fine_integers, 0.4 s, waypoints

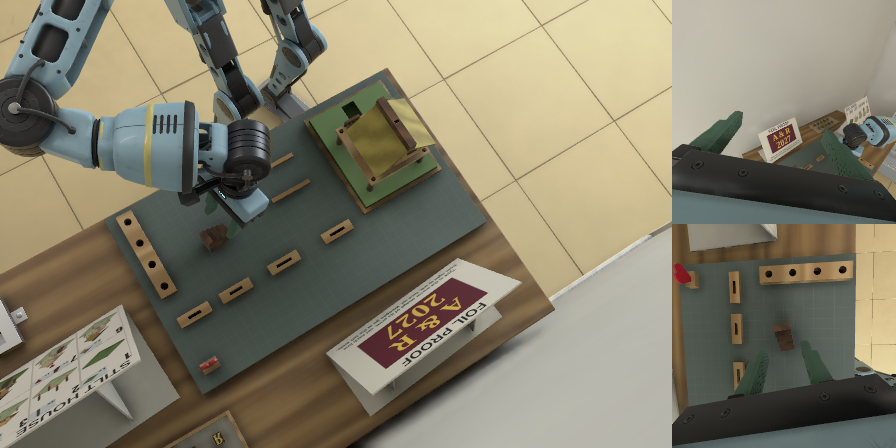R 397 -422 106, -1 -31 -95, -100 2 0, 45. L 460 44 522, 65 -75 -15, -76 -62 -19, 110. Base. Camera 725 -606 1310, -15 25 -96, 70 71 8
39654,-42158,10563,20219,-20703,3257,4541,46045,4412,52181,18147,-10571,17147,11000,0,0,0

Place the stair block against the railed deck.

39484,-42634,10362,20002,-20865,3231,4541,46051,4433,52196,18148,-10568,17146,11000,0,9,0
